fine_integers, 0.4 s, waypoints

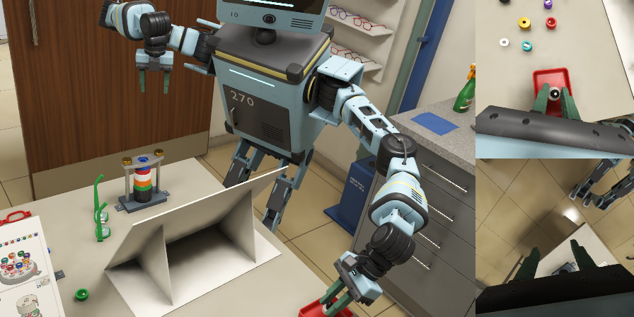R 360 -234 237, -1 -1 -100, -62 78 0, 60. L 634 541 52, 40 -34 -85, -65 -76 0, 23. Base. Camera 1400 677 888, -74 -41 -54, -55 83 12
36030,-23385,23687,10328,-29488,62,6016,63446,54085,5212,26733,-9921,7564,2304,0,0,0

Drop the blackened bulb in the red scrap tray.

35954,-23446,23775,10218,-29552,-23,6016,63279,53975,3012,26726,-9918,7578,1382,-37,5,-4
